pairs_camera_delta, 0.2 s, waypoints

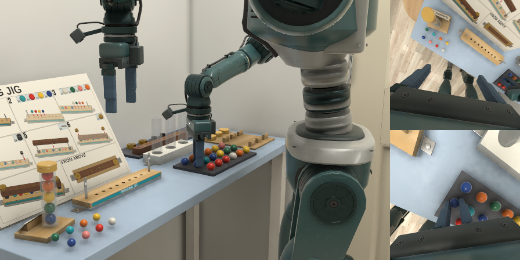R 9 85 1408, 0 98 22, -20 -22 95, 20. L -150 -58 1043, 0 97 23, 20 -22 95, 110. Base. Camera 431, 0 -97 -23

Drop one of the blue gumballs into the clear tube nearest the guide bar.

R: position x=+0 y=-12 z=-1 grip=-4 | base forward=+0 left=+0 turn_left=+0.0
